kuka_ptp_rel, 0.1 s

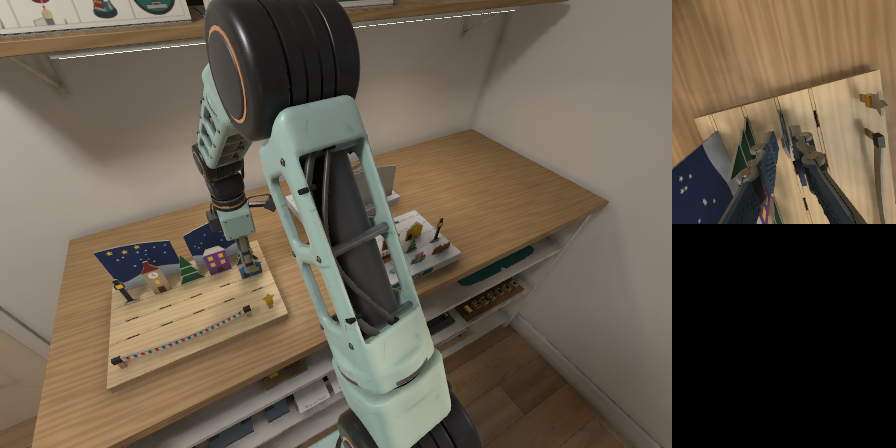R joints -5 29 4 103 -2 48 -80, 512 73 76, 0 1 -100, -100 0 0, 18. Torso joints 344. Base. Head -27 43. Camera -6 98 636, 66 -33 -68, -45 -89 0

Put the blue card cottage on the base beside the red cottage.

PTP_REL {A1 -0.05, A2 0.03, A3 -0.05, A4 -0.02, A5 0.03, A6 0.02, A7 0.24}
GRIP(0.0)
